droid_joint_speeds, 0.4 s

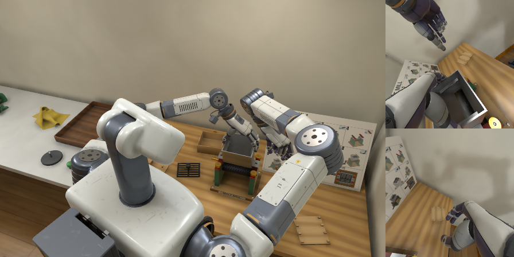R joints 110 12 -112 78 92 -109 145, 586 -120 1026, 0 0 -100, 6 -100 0, 35, tips 15 22 125, 24 72 125, 6 72 126, -10 41 66, -21 39 60. L joints 77 28 -72 78 95 -67 -31, 612 46 956, -2 0 -100, -24 97 0, 96, tips 16 19 119, 21 -113 119, 4 -111 124, -12 -111 119, -28 -106 101. Torso joints 671. Base. Camera -201 -365 1780, 61 49 -63, 60 -80 -3

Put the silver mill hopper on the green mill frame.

[0.00, 0.00, 0.00, 0.00, 0.00, 0.00, 0.00, 0.63, 0.000, 0.000, 0.000, 0.000, 0.000, 0.000, 0.000, 0.000, 0.000, 0.000, 0.000, 0.000, 0.000, 0.000, 0.000, -0.04, 0.00, -0.01, -0.01, -0.02, 0.03, -0.02, 0.00, 0.000, 0.000, 0.000, 0.000, 0.000, 0.000, 0.000, 0.000, 0.000, 0.000, 0.000, 0.000, 0.000, 0.000, 0.000, 0.000, 0.000, 0.000, 0.000]
